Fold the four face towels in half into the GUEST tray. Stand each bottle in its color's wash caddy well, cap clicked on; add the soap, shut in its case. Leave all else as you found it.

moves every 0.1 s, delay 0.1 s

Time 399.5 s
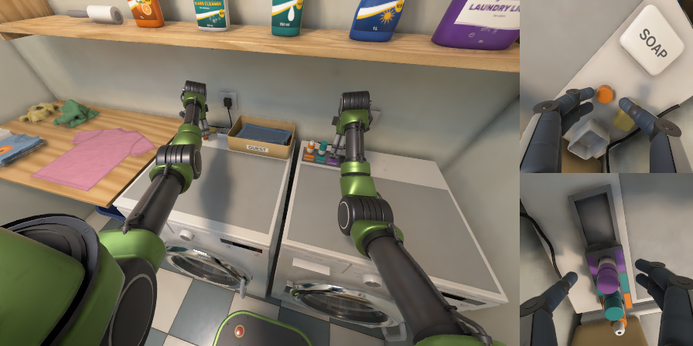C546 R581624406500600499461500408079t500451646i512547647m488548647e566603311 L432633448500600499458501591035t500526646i512475647m488475646e445589346

R501495499t500510500i500495500m500490500 L500506497
R501495499i500492500m500493500 L500505498
R500496499t500505500i500495500m500495500 L500506498
R500496498t500505500i500492500m500495500 L501506498t500499500m500501500
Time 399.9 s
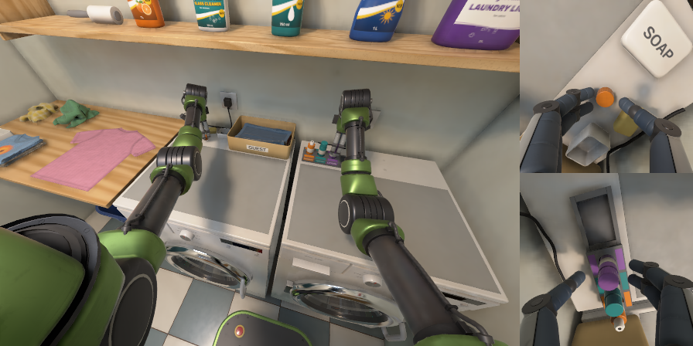C546 R581622406500600499461499408057t500462646i512537647m488537647e566602312 L431636448500600499458501591034t500526646i512475647m488475646e445591346

Rt500506500i500495500m500495500 L501505497
R501497499t500506500i500491500m500491500 L501504497
R501497499t500506500i500495500m500494500 L501503497
Rt500506500i500495500m500494500
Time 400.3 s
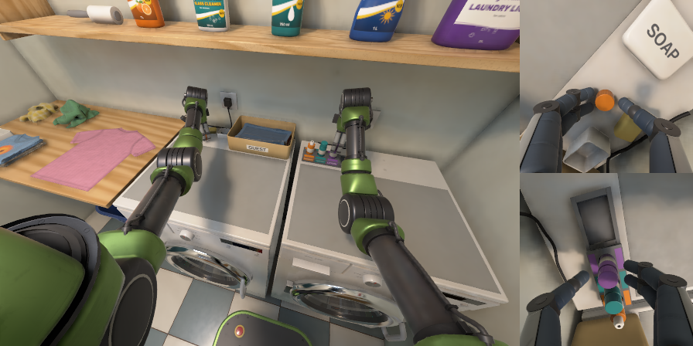C546 R581621406500600499461499408044t500469646i512530647m488530647e566601312 L432638448500600499458501591033t500526646i512475647m488475646e445592345

Rt500503499i500498500m500498500
Rt500508498i500494499m500494499
Rt500504499i500498499m500498499 L500499498
Rt500508498i500495499m500494499
